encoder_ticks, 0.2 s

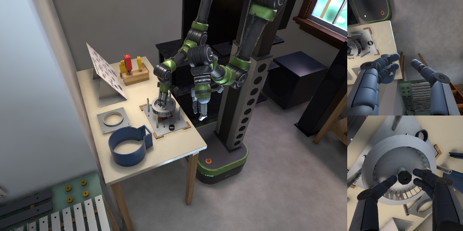R joints -29 13 73 -8 -108 -21, 480 0 914, 19 22 -96, 63 72 29, 33, tips 0 -26 145, 12 25 147, -12 25 147. L joints 19 16 120 -35 -107 -141, 483 421 1210, 0 0 -100, 23 97 0, 25, tips 0 22 146, 12 -20 147, -12 -20 147. Torso joints 823. Base. Camera 852 984 1867, -29 -64 -71, -91 40 1
1717,2191,2882,1957,823,1813,33,0,-26,145,12,25,147,-12,25,147,2262,2225,3410,1653,825,443,25,0,22,146,12,-20,147,-12,-20,147,823,0,0,2048

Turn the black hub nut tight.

1714,2191,2882,1819,927,1380,33,0,-25,145,12,25,147,-12,24,147,2262,2225,3410,1653,825,443,25,0,22,146,12,-20,147,-12,-21,147,823,0,0,2048
